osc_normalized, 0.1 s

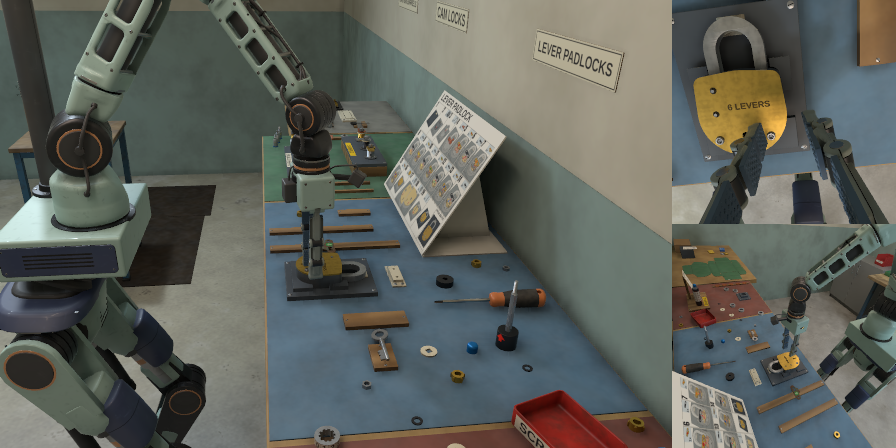R 437 -102 68, 0 0 -100, 15 -99 0, 40. Base. Camera 362 -1042 590, 11 90 -43, 99 -12 1

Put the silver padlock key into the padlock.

[0.029, -0.042, 0.003, -0.002, 0.002, 0.321, 0.42, 0.000, 0.000, 0.000]
